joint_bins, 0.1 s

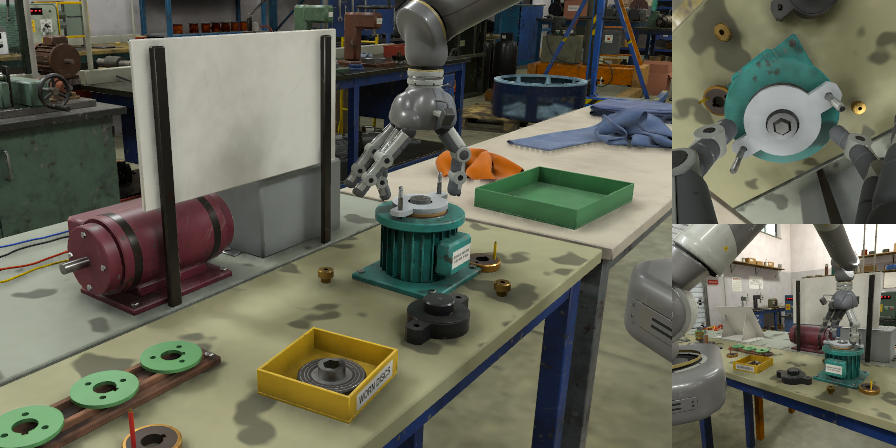R joints 4 38 36 86 -44 75 -71, 630 217 173, 0 0 -100, 5 100 0, 107, tips 0 -66 177, 30 119 162, 0 64 179, -30 118 162. Torso joints 720. Camera -474 720 495, 91 -29 -31, -30 -95 1

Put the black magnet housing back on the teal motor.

128 128 128 128 128 128 128 180 128 127 128 128 128 127 128 128 128 128 128 128 128
